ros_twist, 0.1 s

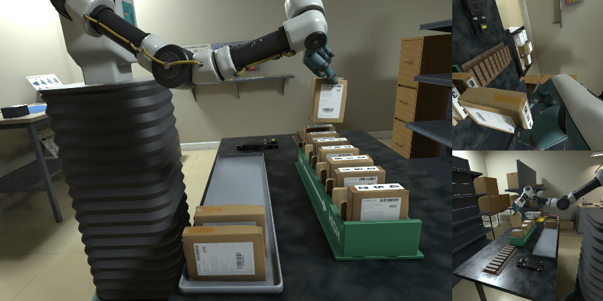R 650 -159 1014, 60 11 -79, -17 99 1, 19, tips 15 23 124, 15 69 125, 6 45 63, -10 42 56, -22 42 51. Base. Camera 434 -962 1093, -9 95 -31, 99 7 -9

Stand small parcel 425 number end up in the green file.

twist: {linear: {x: -0.001, y: 0.019, z: 0.004}, angular: {x: -0.02, y: 0.00, z: 0.00}}
gripper: {position: 0.003}
thumb: {thumb_x: 0.000, thumb_y: 0.000, thumb_z: 0.000}
index: {index_x: 0.000, index_y: 0.000, index_z: 0.000}
middle: {middle_x: 0.000, middle_y: 0.000, middle_z: 0.000}
ring: {ring_x: 0.000, ring_y: 0.000, ring_z: 0.000}
little: {little_x: 0.000, little_y: 0.000, little_z: 0.000}
cmd_vel: {linear: {x: 0.009, y: -0.056}, angular: {z: -0.06}}
